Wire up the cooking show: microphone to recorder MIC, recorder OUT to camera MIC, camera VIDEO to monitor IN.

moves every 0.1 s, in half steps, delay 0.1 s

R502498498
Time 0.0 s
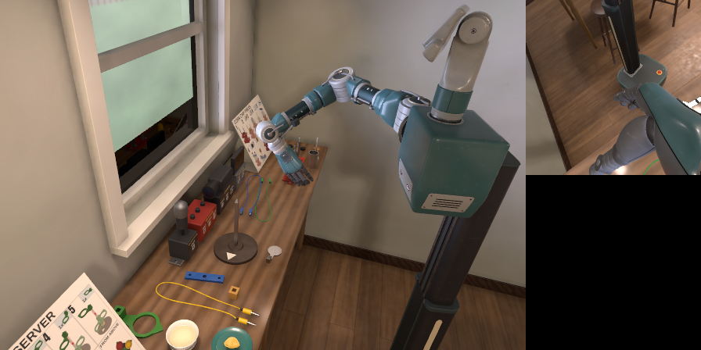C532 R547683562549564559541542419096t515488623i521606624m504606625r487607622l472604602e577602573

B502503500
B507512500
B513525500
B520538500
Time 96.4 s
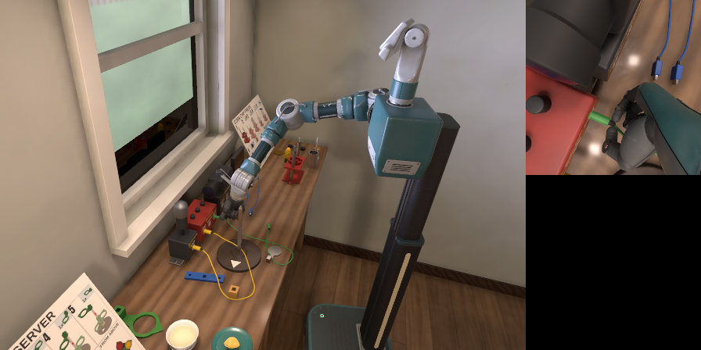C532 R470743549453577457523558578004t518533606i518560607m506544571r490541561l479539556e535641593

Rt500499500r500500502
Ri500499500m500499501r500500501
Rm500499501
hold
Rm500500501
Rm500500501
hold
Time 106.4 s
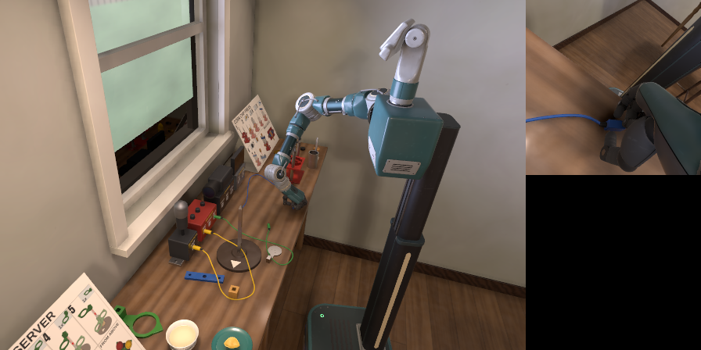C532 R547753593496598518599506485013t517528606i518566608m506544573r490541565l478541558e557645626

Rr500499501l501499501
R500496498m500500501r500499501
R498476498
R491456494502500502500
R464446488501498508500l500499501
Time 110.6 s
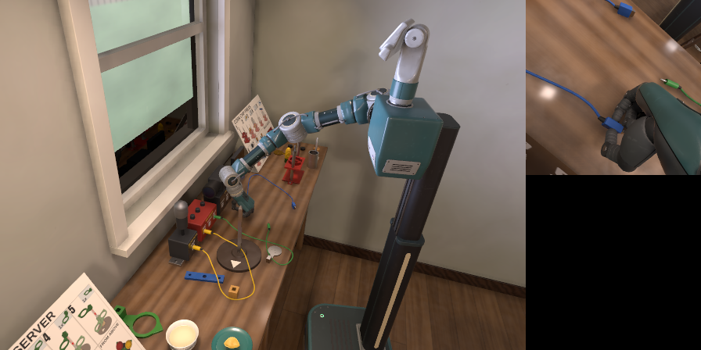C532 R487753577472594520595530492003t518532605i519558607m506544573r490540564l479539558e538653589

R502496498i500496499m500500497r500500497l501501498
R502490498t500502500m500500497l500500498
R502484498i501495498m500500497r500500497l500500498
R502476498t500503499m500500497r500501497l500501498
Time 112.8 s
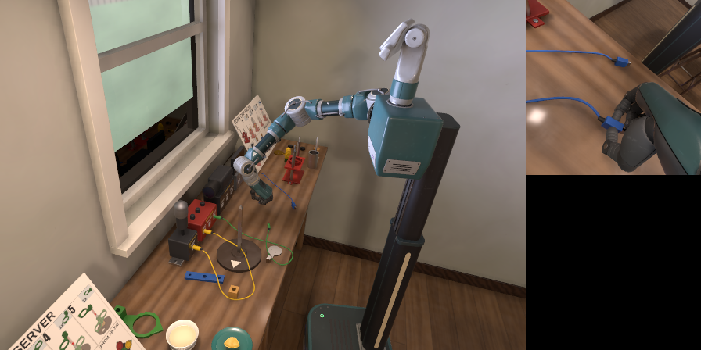C532 R511746590487597519598515490002t518534606i519557608m507545565r490542558l478542552e545645613

R551516525498502489500e513506516
R534518518499502494500
R517524507501500496500
R508524499
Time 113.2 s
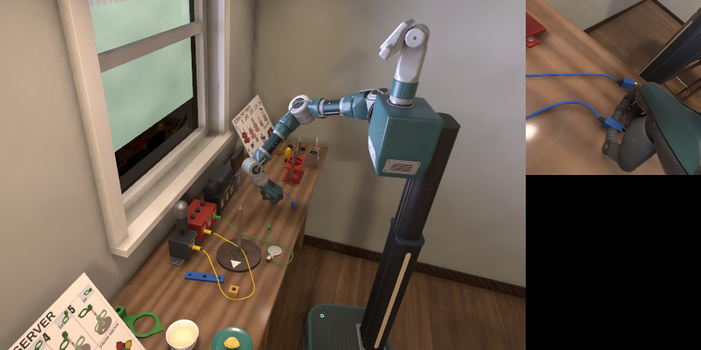C532 R522750596494598518599508489002t518534606i519557608m507545564r490542557l478542552e549646617

R503516496
hold
hold
hold
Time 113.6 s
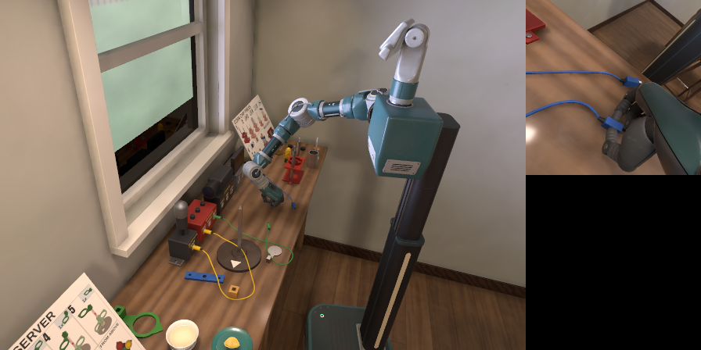C532 R523753596495598518599507489002t518534607i519557608m507545564r490542557l478542552e549648616

Rt500501500i501497499
Rt499500500i500499500
Rt500499500i500501500
Rt500498500i499502500
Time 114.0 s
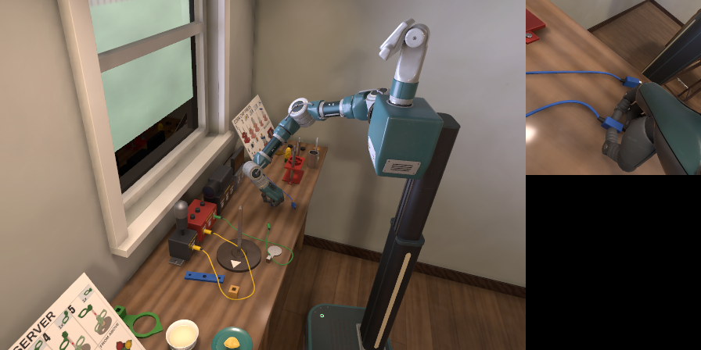C532 R523753596495598518599507489003t517533607i519557608m507545564r490542557l478542552e549648616

Rt500497500i499503500
Rt500497500
Rt500495500i499507500m500499504r500498502l500499502
Rt500497500m500499507r500499504l501497503
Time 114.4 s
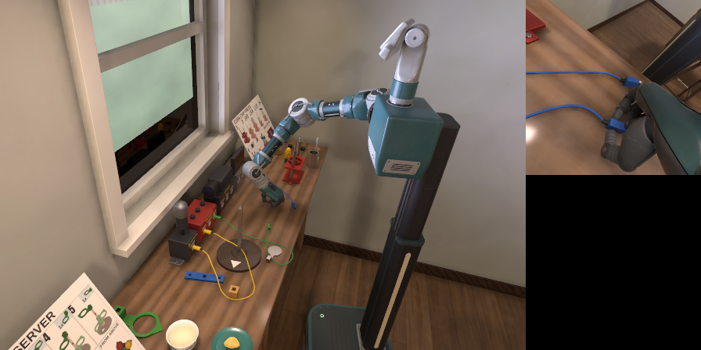C532 R523753596495598518599507489008t517530607i518561608m507545564r490542557l478541552e549648616

Ri500505499m500499507l501498504
Rm500500505r500500502l500500502
Rm500500503r500500502l500500502
Rm500500502l500500502
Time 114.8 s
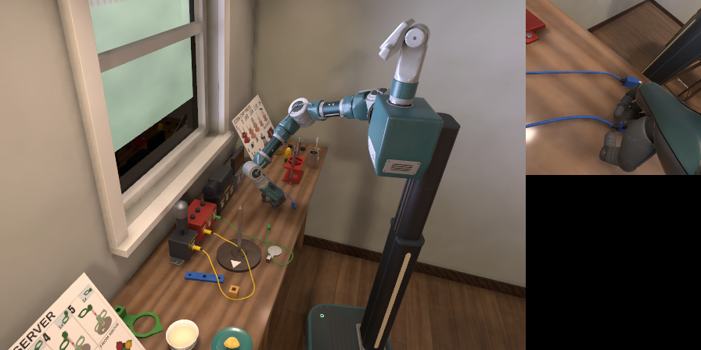C532 R523753596495598518599507489013t518527607i518567607m507544573r490541561l478540556e549648616

Rr500500502
Rr500500502l500500502
Rm500500501
Rr500500502l500500502
R502496498m499500501
R502478498
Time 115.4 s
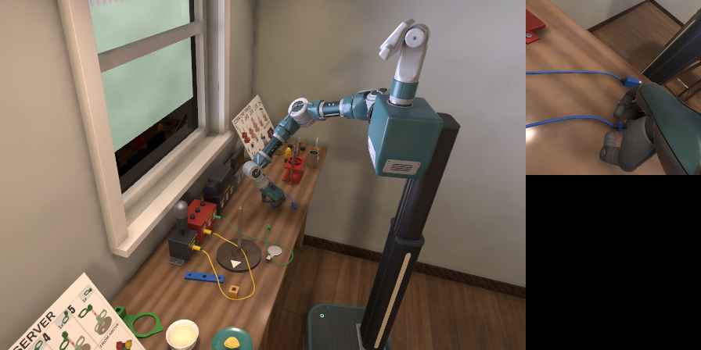C532 R523753596495598518599507489013t518527607i518567607m507543574r490541565l478539559e549648616

R501456494t500503500i500498501r500499501
R499446469504498501500t500502499i500498500m500500499l501500499
R498452439506496499500t500504498i500496498m501500497r500500498l501500497
R497466408508492499500t500500499i500499499m501500500r499500500l501500500
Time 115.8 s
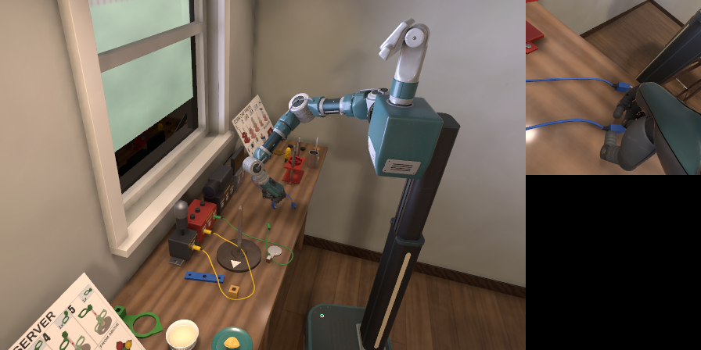C532 R522745593495598519599507490010t518529606i518565608m506543574r490540566l479539559e549644618

R494478391511492498500t500501499i500497499m500500499r500500499l500500499
R495488384512492498500t500498501i500500501m500500502r500500501l500500502
R495494386512492500500t500502500i500498500m500500499r500500499l500500499
R496504394510492500500t500500501i500501501m500500501r500500501l500500501
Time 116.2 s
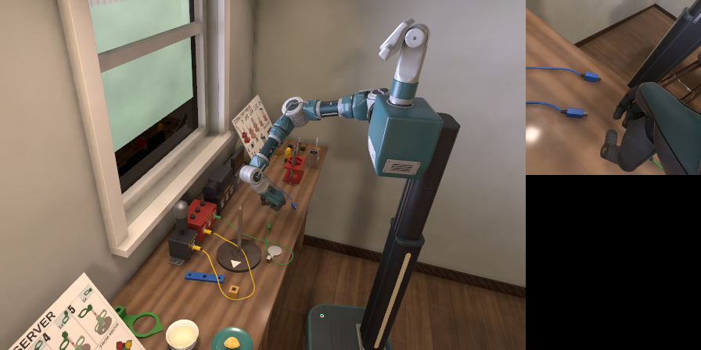C532 R521741572495596526600506496008t518530606i518563607m506543573r490540565l479539559e541644607

R496514404508492501500
R497520420508494501500
R500518441506494501500
R499512467
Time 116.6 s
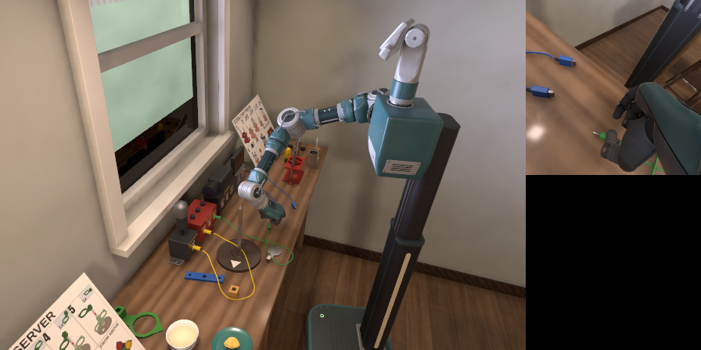C532 R520744554493595532600507501008t518530606i518564608m506543574r490540566l479539559e536649589

R502504488
R502500498
hold
hold
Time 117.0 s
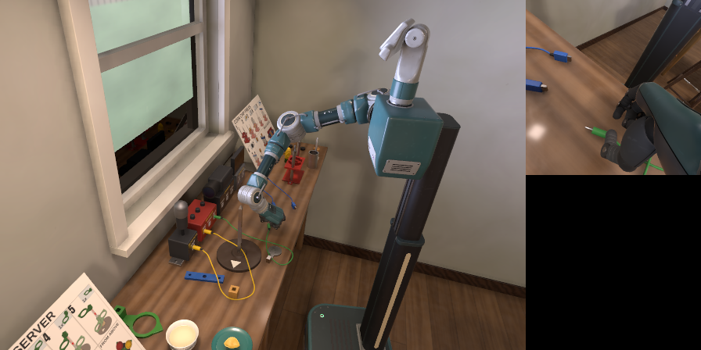C532 R520745551493595532600507502008t518530606i518564608m506543574r490540566l479539559e536651585

R497518491
R494536487502500500500
R496542487
R497534491
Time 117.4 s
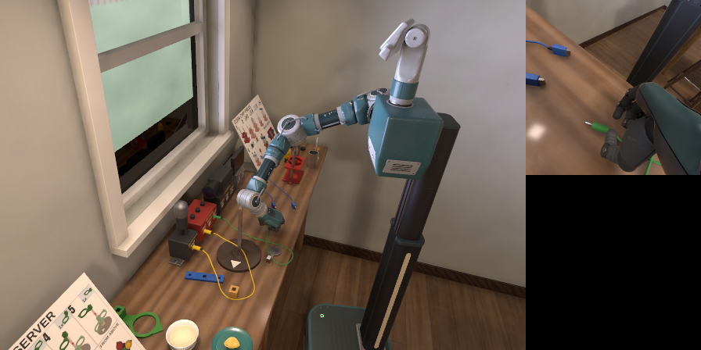C532 R519749550493594532600507502008t518530606i518564608m506543574r490540566l479539559e536653581

R501530496
R502526498
R502514498
hold
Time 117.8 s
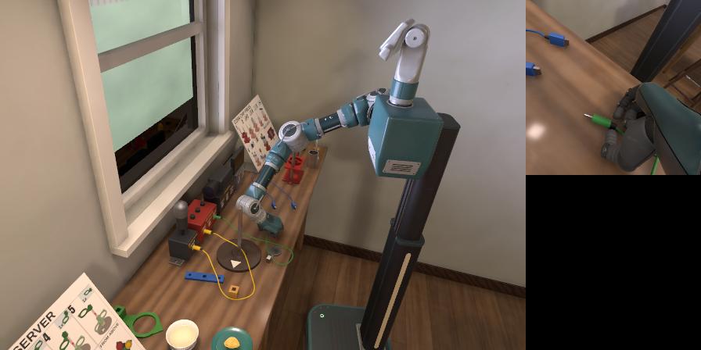C532 R519755550493594533600507502008t518530606i518564607m506543574r490540566l479539559e538658577

R500504498
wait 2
Ri499500502
R502504498t500502500i499499501
Rt500505500i500496501
hold
Ri500496501
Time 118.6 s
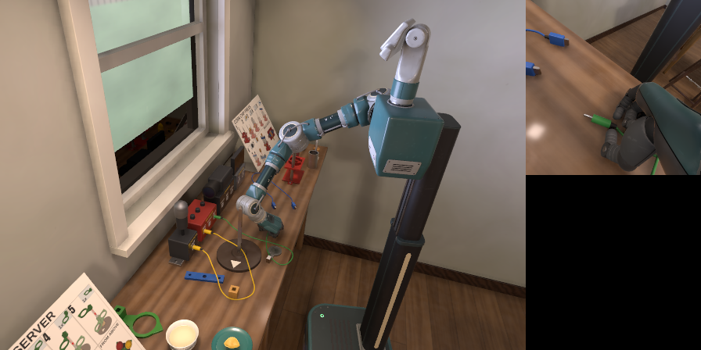C532 R519755549493594532600506502006t518532606i518562607m506543574r490540566l479539559e538658576

Ri500496501
Rt500501500
Rt500502500i500497501
Rt500502500i500497501
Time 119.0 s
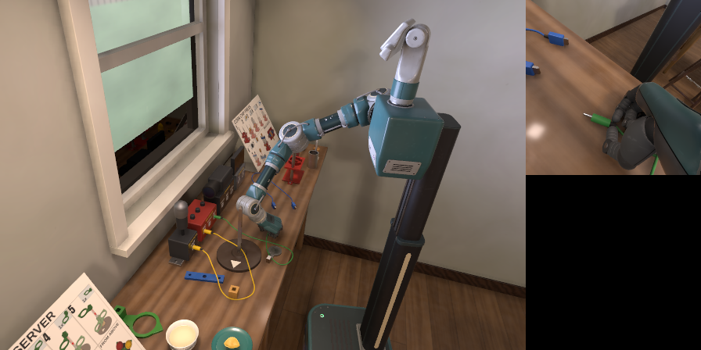C532 R519755549493594532600507502000t518536606i519557607m506543574r490540566l479539559e538658576

Rt500503500i500497501
Rt500499500i500501501
Rt500502499i500499500m500500499r500500499l500500499
Rt500503498i500497499m500500497r500500497l501500497
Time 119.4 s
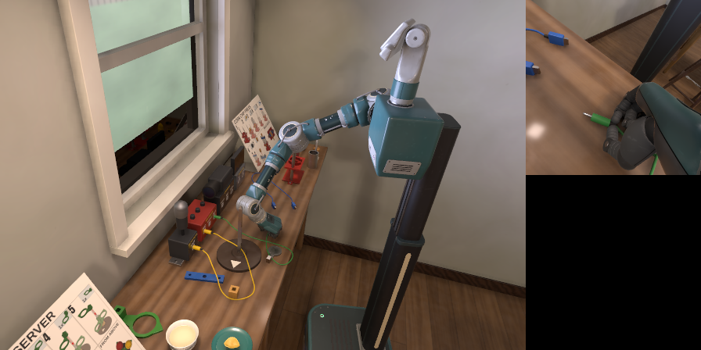C532 R519755549493594532600507502000t518537606i519555607m506543574r490540566l479539559e538658576

R502502500
Rm500500497r500500497
R502500498m500500497r500500497l500500498
R502494498m500500497l500500498
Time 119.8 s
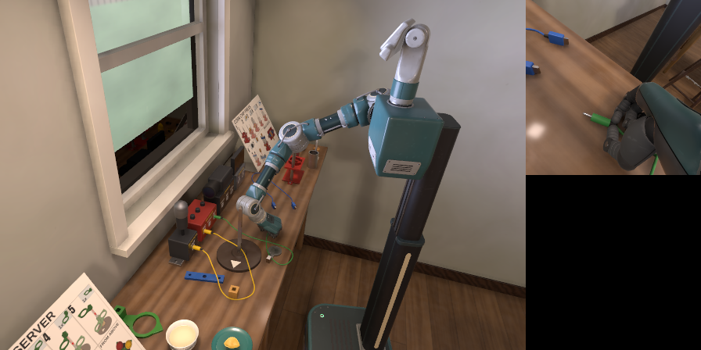C532 R519755549493594532600507502000t518537606i519555606m506543571r490540563l479539557e538658576

R502490500m500500497r500500497l500500498
R502482500m500500497l500501498
R502476498t500502499i500499500m500501498r499501499
R502468498m500501500r499502500l500501500
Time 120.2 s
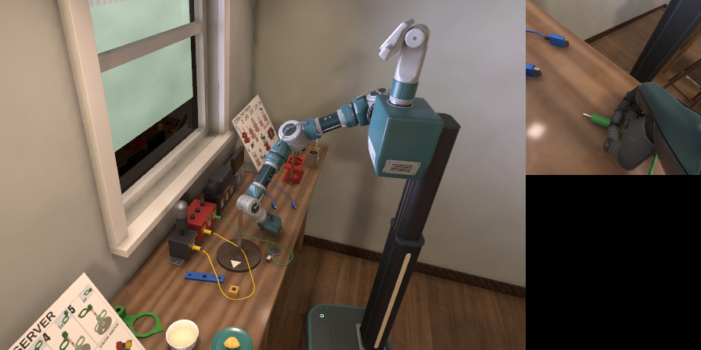C532 R519754549493594533600507502000t518537606i519555607m507543567r491540560l479540554e537657578

R502468498
R502478498m500500502
hold
R502498498
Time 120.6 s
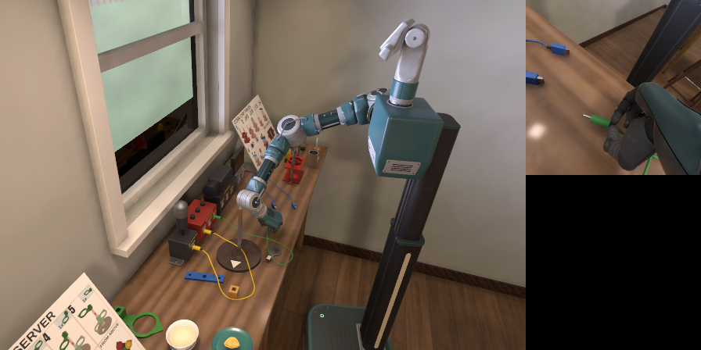C532 R519748549493594532600507502000t517537606i519555607m507544567r490542560l478541554e536653581

hold
hold
R501476516499498504500
R500452535499492508500e491450553
R498432548498488512500
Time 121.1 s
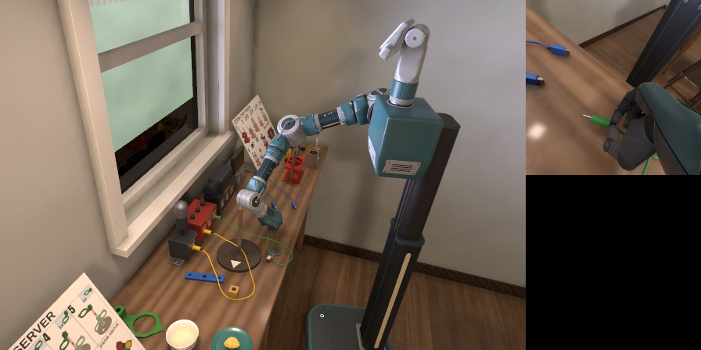C532 R519747550492594532600507503000t517537606i519555607m507544568r490542560l478541554e536652582

R496430548498484512500
R488430545498478514500
R482434537498470514500
R479440531498466512500
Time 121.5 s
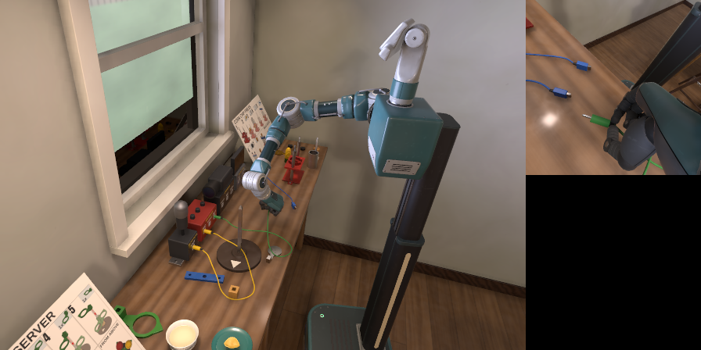C532 R517733560480594529598516513000t517537606i519555608m507544568r490542560l478541554e535639596

R477444527498466512500
R476446524498466512500
R476448524496468512500
R480454521496472510500
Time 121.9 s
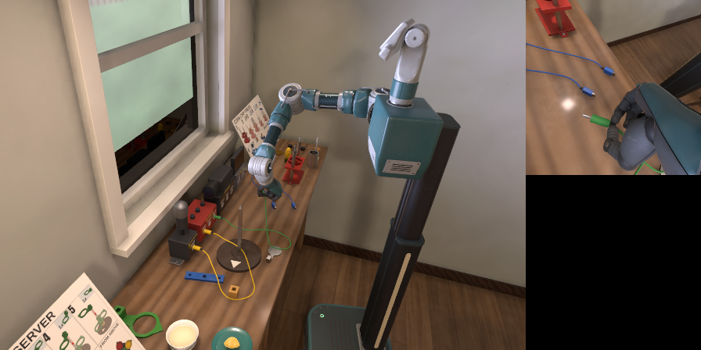C532 R511722566466592521590525536000t517537606i519555608m507544568r490542560l478541554e536628604

R483462517499476508500
R490478509
R498490502502494502500
hold
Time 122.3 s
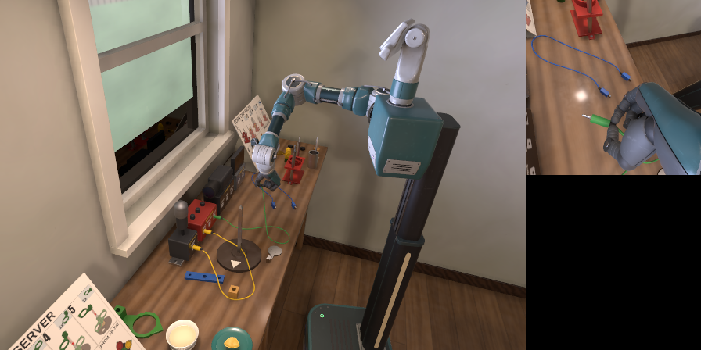C532 R507714569459590513582530549000t517537606i519555608m507544568r490542560l478541554e538621609

hold
hold
R493512503495492503500
R484524510493482507500
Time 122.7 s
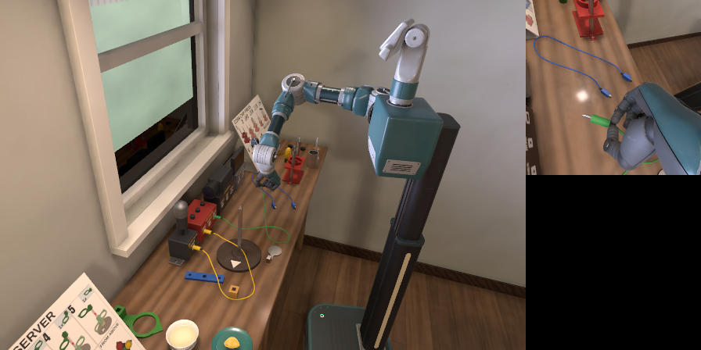C532 R507714569458590513581531550000t517537606i519555608m507544568r490542560l478541554e538621609

R479536515490472509500
R477540516488468508500
R475546518488466508500
R470546521488468510500t500503499i500498499r500500501
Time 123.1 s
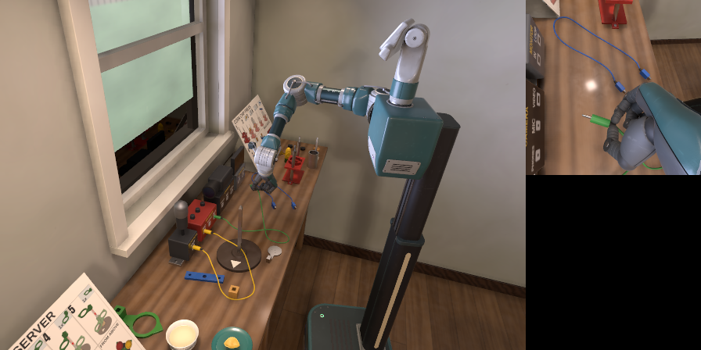C532 R502721572452588497568539562000t517537606i519555608m507544568r490542560l478541554e540624612

R468550521487468508500r501500500
R466552523485468508500i501497499m500500499r500500499
R466552523487468508500t501504498m500500498l500500499e522532524
R468552523487468506500i501496498r500501498e525540522
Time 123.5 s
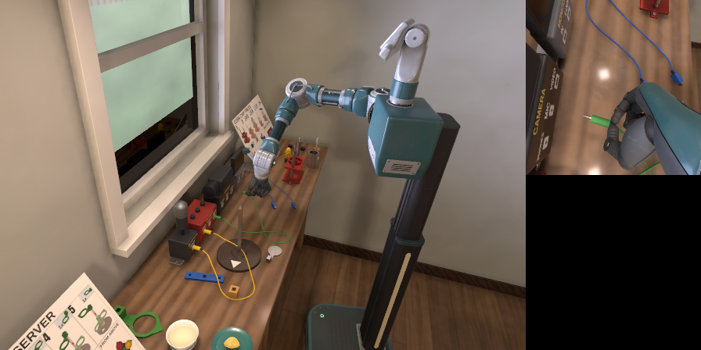C532 R495732576450584478551548571000t517537606i519555608m507544567r490542559l478541554e544628617

R470546521489472504500m500501498
R475540518489478504500l501501499
R480530511491482503500
R487522508493488503500
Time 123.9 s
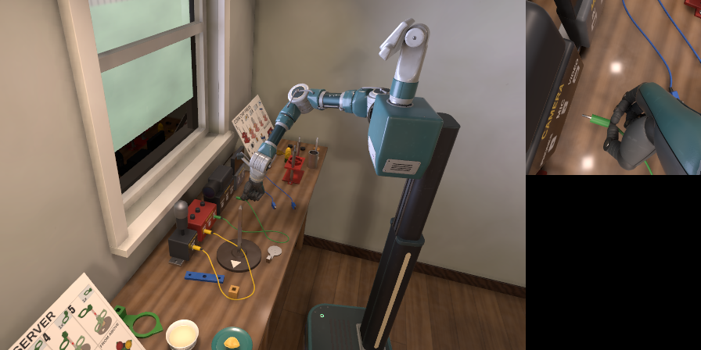C532 R489741580453580463536555575000t518538606i519554607m507545565r490542558l479541553e547634620

R493510505498492502500t500503499i500497499
Rt500502499i500498499m500499501l500499501
R502498498500500500500m500499502r500499501
Rr500499502l500499502
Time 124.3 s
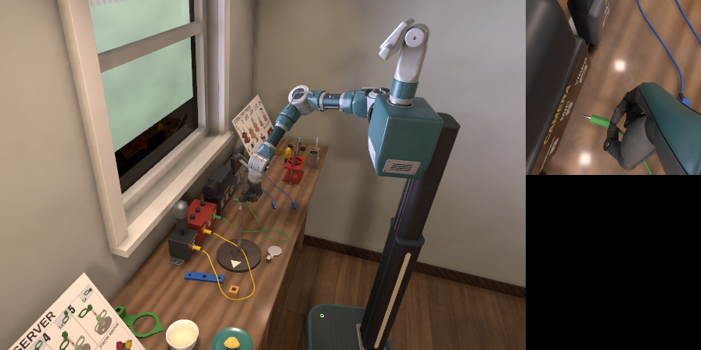C532 R488743581455579459532557576000t517537606i519554608m507544566r490542558l479541553e548636620

Rm500500502
R496500499
R485500504500502498500
R479500507
R479498507
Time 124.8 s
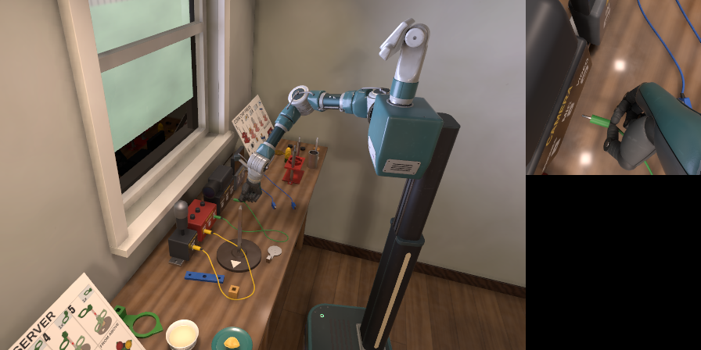C532 R487743581455580460533557575000t517537606i519555608m507544568r490542560l479540554e548637620

R483498505500502500500
R487498504
R491498503
hold
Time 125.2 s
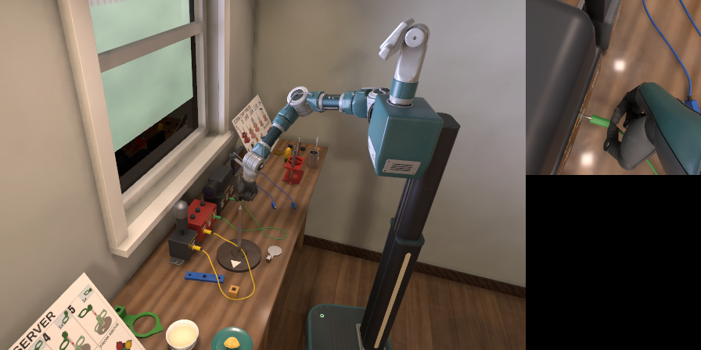C532 R482743583455580460534557575000t517537606i519555608m507544568r490542560l479540554e547637618

hold
hold
R496498499t501505498i501496498
R492498501t501507497i501493497m500500499r499500499l500500499
R490498500t502509495i502491495m500500497r499501498l500501498
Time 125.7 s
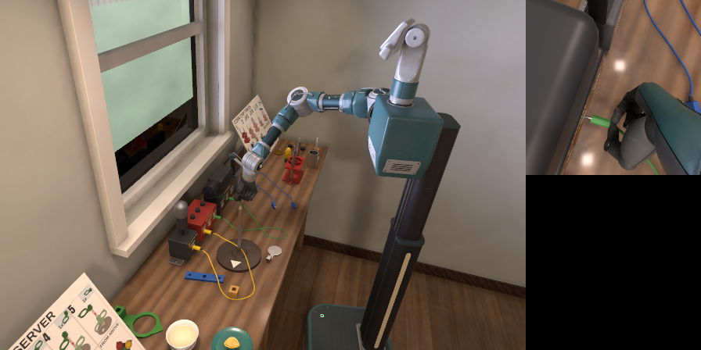C532 R482743583455580460534557575000t517538606i519555608m507544568r490542560l479540554e547637618

R490498500t502510495r500501497
Ri501490494m500500497l500501498
Rm500501498
Rt501506496i498494496m500500501r500500501l501499501
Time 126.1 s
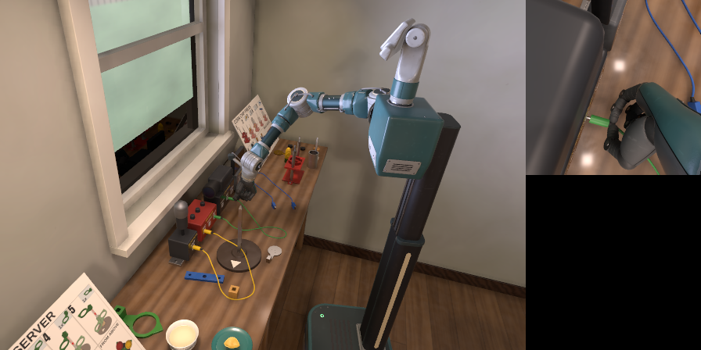C532 R481744584455580460535557575000t518538606i523554608m507544565r490542557l478541552e546638617

Rt499500498i494502498m500500506r500500504l501498503
Rt499494501i494507500r500498508l501498506
R494496499t500493502i497509501m500500506l500499505
Rt501493503i498507501m499500505
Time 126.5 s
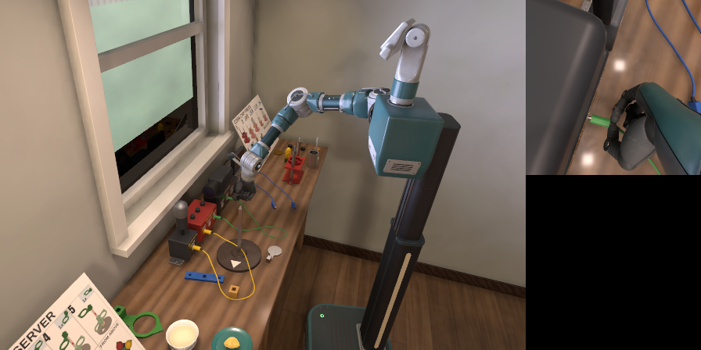C532 R481743584455580460534557575000t517537605i520556607m507544569r490542561l479539555e546638617

Rt501496500i499503500m500499504r500500502l500500502
Rt500500499
R504498499500498502500m500500501
R505500497503490507500
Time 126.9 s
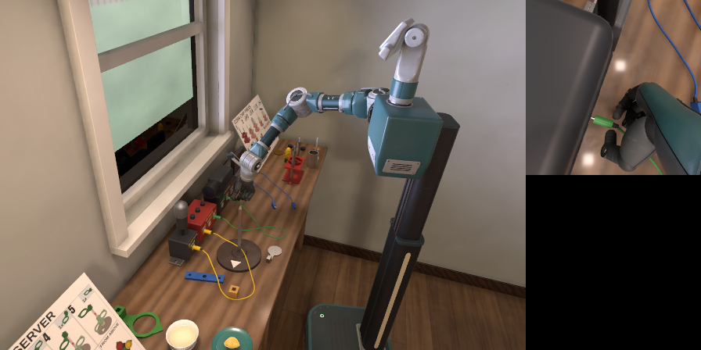C532 R480743584455580460534557575008t518530607i518563608m507543574r490541566l479539559e546638617

R505502495504482513500
R505502495504486511500
hold
hold
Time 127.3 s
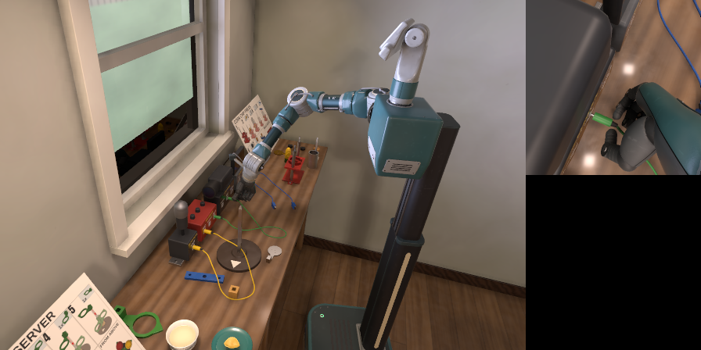C532 R480744583453578458524557578007t518531606i518563608m506543574r490541566l479539559e547637619

hold
R502498498500498500500t500504500i500495500
hold
R502498498500500500500t500504500i501495500
Ri501495500
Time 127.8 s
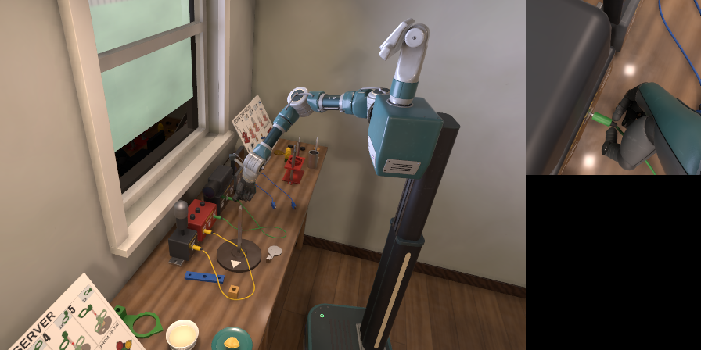C532 R480744583454578457523557579003t518534607i518560608m506543574r490541566l479539559e547637619

R500500498i501495500
Rt500502500i500495500
Rt500498499i500499499
Rt501503497i501495497m500500499r500500499l500500499
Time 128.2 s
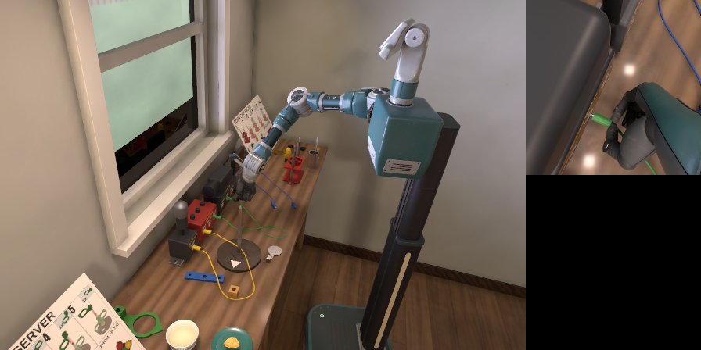C532 R480744583454578458524557579000t517536607i519555609m506544574r490541566l479539559e547638619

Rt501508496i502491495m500500497r500500497l501500497
Rt501510495i502490494
R498496500t501510495m500500497r500500497l501501497
R492494501i501490494m500500497r500500497l500500498
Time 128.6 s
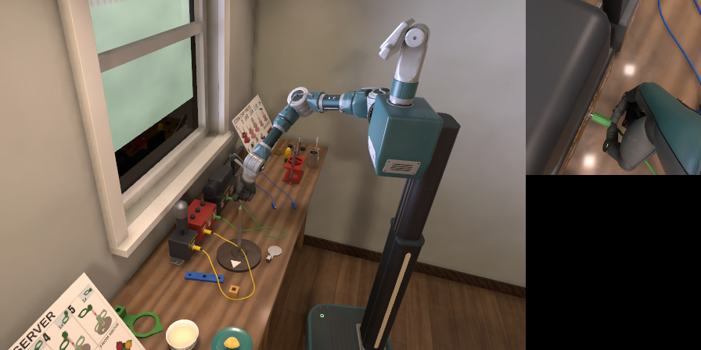C532 R480744583454578458524557579000t518536606i519554608m506544572r490541564l479539557e547638619

R486492502m500500497l500500498
R479490505m500500497r500500497l500500498
R471488503m500500497l500501498
R467486505m500500497r499500497l500501498
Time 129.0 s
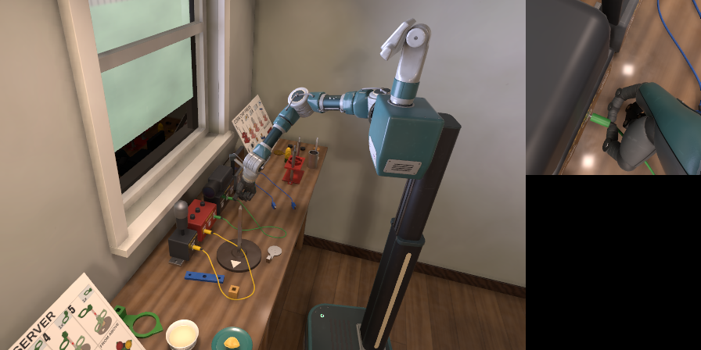C532 R480744584454578458524557579000t518536605i525554609m506544568r491540560l479539554e547638618

R473488502
Rm500500497r500501498l500501498
R482488499
R482490499
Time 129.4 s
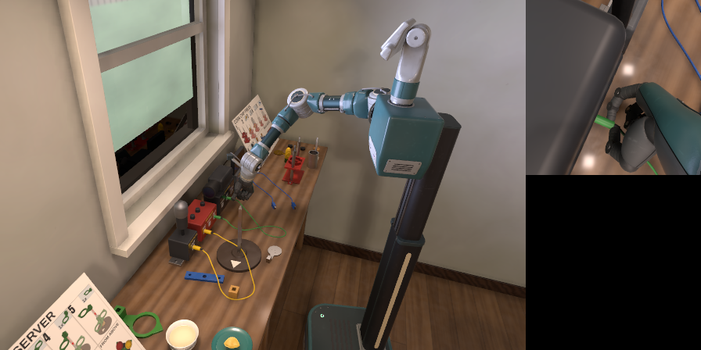C532 R478744584454578458525557579000t514536605i525554609m506544565r490541558l478541552e546638617

R482492499m500501499r499501499l500501500
R482492499
R488492498
R499492494
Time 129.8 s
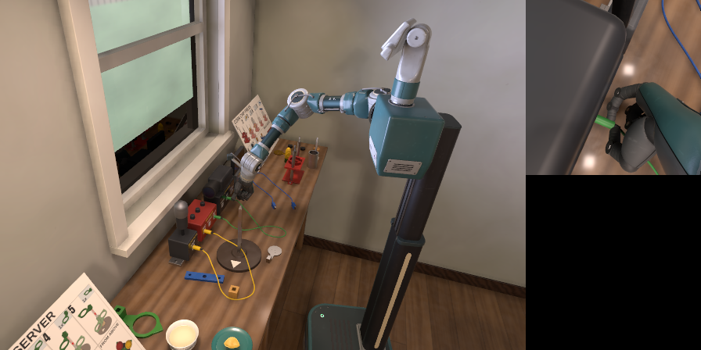C532 R478744584454578458525557579000t514536605i525554609m506544563r490542556l478542551e546639617

R507492493
R513494492
R514494490
hold
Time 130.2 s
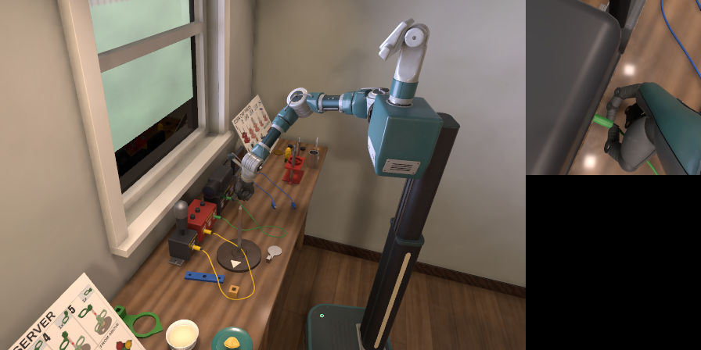C532 R479744584453578458524557579000t516536606i526555610m506545563r489542556l478542551e547638618

hold
hold
Rt501509496i494490493m500500501r500501500
Rt500503499i493497496m500499505r500500502l500499501
